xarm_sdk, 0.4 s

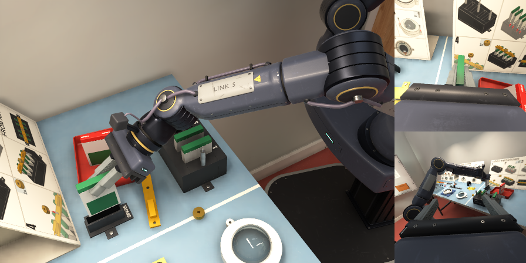R 223 -141 1185, 55 82 -15, 81 -57 -13, 110. L 772 184 982, 81 22 -54, 26 -96 0, 15. Camera 653 658 1603, -13 -67 -73, -97 22 -3
right.set_servo_cartesian([222.6, -140.7, 1185.2, -138.8, -78.3, 14.3])
right.set_gripper_position(850)
left.set_servo_cartesian([771.8, 184.1, 982.0, 179.7, -57.3, 15.5])
left.set_gripper_position(115)

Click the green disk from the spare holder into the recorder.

right.set_servo_cartesian([222.5, -140.7, 1185.2, -138.9, -78.3, 14.4])
left.set_servo_cartesian([709.8, 129.2, 1035.0, 179.5, -56.2, 15.6])
left.set_gripper_position(2)
